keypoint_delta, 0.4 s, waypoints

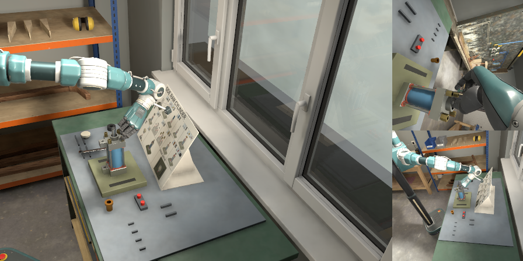R -239 905 1290, -66 75 -3, 4 -1 -100, 11, tips 15 29 124, 15 65 126, 6 44 73, -10 40 66, -22 39 59. Base. Camera 1920, 3 56 83, 100 -6 0

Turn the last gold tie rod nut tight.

R499486500500501505500501496t500500500i499500499m500500500r500500500l500500500 B500500500
